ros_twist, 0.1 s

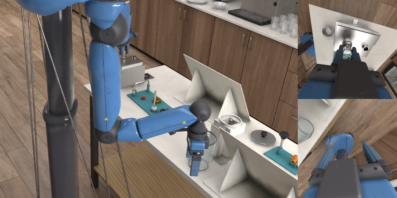R 390 -214 193, 0 0 -100, 0 -100 0, 94. L 106 773 205, 0 1 -100, 79 61 0, 27. Base. Camera 151 -1296 1067, 5 87 -49, 100 -2 6

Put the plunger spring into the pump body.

right_twist: {linear: {x: 0.000, y: 0.000, z: 0.000}, angular: {x: 0.00, y: 0.00, z: 0.00}}
right_gripper: {position: 0.094}
left_twist: {linear: {x: 0.002, y: -0.003, z: -0.083}, angular: {x: 0.00, y: 0.00, z: 0.00}}
left_gripper: {position: 0.000}
cmd_vel: {linear: {x: 0.000, y: 0.000}, angular: {z: 0.00}}
